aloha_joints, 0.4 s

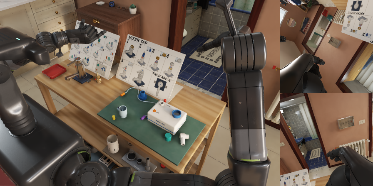R joints 97 61 -36 99 -99 83 -103, 472 -291 591, 43 70 -58, 89 -42 16, 96, tips 15 -12 123, 21 106 124, 4 106 125, -13 107 122, -28 104 102. L joints 42 74 -20 125 55 -26 -78, 513 291 467, 95 12 29, -20 95 25, 72, tips 15 12 123, 15 -106 124, 6 -43 74, -10 -40 66, -22 -39 60. Torso joints 335. Base. Camera -96 -452 883, 59 46 -66, 61 -79 -1
[0.737, 1.292, -0.344, 2.179, 0.965, -0.451, -1.370, 0.75, 0.015, 0.012, 0.123, 0.015, -0.106, 0.124, 0.006, -0.043, 0.074, -0.010, -0.040, 0.066, -0.022, -0.039, 0.060, 1.702, 1.062, -0.630, 1.733, -1.735, 1.456, -1.801, 1.00, 0.015, -0.012, 0.123, 0.021, 0.106, 0.124, 0.004, 0.106, 0.125, -0.013, 0.107, 0.122, -0.028, 0.104, 0.102, 0.335, 0.000, 0.000, 0.000]

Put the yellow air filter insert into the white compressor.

[0.790, 1.077, -0.538, 2.161, 1.174, -0.875, -0.998, 0.74, 0.015, 0.012, 0.123, 0.015, -0.106, 0.124, 0.006, -0.043, 0.074, -0.010, -0.040, 0.067, -0.021, -0.039, 0.060, 1.701, 1.063, -0.630, 1.734, -1.734, 1.456, -1.801, 1.00, 0.015, -0.012, 0.123, 0.021, 0.106, 0.124, 0.004, 0.106, 0.125, -0.013, 0.107, 0.122, -0.028, 0.104, 0.102, 0.335, 0.000, 0.000, 0.000]
